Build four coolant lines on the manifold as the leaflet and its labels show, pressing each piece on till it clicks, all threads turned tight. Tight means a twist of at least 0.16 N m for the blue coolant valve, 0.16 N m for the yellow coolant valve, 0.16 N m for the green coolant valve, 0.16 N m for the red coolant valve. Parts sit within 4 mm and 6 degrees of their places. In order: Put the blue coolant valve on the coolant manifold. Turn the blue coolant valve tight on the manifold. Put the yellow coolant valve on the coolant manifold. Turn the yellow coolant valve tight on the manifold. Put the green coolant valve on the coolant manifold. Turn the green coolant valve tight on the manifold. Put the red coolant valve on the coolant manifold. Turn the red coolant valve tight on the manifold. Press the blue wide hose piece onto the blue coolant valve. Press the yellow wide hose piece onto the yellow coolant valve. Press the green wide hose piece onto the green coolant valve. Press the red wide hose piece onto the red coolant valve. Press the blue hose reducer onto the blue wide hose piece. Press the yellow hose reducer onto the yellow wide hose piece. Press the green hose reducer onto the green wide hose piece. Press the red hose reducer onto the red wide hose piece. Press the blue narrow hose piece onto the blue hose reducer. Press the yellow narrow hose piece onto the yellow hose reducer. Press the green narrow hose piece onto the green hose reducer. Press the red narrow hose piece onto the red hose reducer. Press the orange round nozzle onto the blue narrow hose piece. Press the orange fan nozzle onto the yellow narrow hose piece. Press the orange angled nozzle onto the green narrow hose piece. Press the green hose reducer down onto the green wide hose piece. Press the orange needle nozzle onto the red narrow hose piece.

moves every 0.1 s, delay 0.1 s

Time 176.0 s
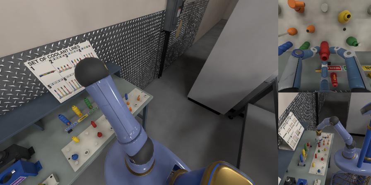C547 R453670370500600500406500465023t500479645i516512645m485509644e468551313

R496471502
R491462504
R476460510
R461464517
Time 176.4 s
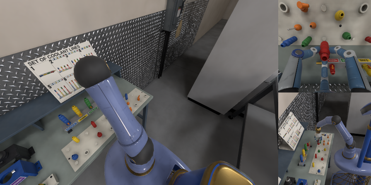C547 R450657371500600500406500465023t500479645i517512645m485509644e471547309

R450469522
R448473523
R452477521500500500500e475521512
R457481518i470477475m530484478
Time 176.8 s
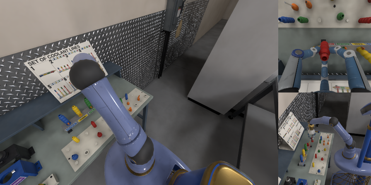C547 R431645380501600500407500465023t500479645i516512645m485509644e465551311

R467486513
R480491509
R490495505
hold
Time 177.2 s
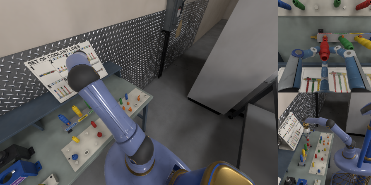C547 R419639384501600500406501465023t500479645i517511645m485509644e458558315

hold
hold
hold
R498508500499500499500
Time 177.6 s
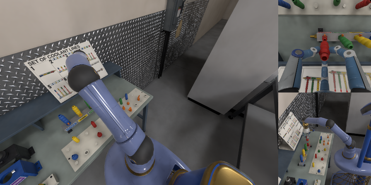C547 R419639385500600500407500465023t500479645i517511645m485509644e458559316

R497517501498500497500
R497527502497500497500m529485479
R498530502498500498500
R499525501
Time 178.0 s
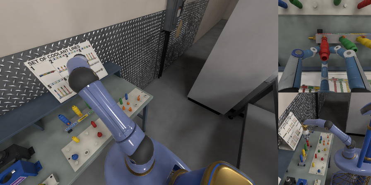C547 R418647385504600497407502464023t500479645i517511645m485509644e456563318

R499517499
R500512500
R500512500
R499512500
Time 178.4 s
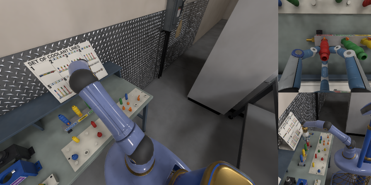C547 R417654385504600497407503464023t500479645i517511645m486509644e453566320

R499515500
R499515500i468480476m528483478
hold
hold
R500509500
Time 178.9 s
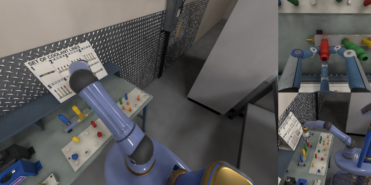C547 R417655386504600497407503464023t500479645i517511645m486509643e453566321

R500505499
R500502499
R500500500
R500499500
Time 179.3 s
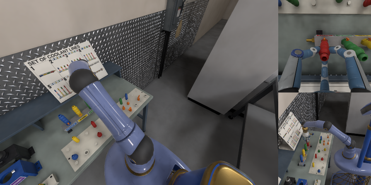C547 R418654385504600497407503464023t500479645i517511645m486509643e454565320

R500498500
hold
R500498500
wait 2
R500499500t500514494i482489490m516491491
Rt500499500i499500500m501500500
R500500500i501500500m499500500
Rt500499500i501501500m499501500
Rt500499499i501501499m499501499
R500499499t500501499i499499499m501500499
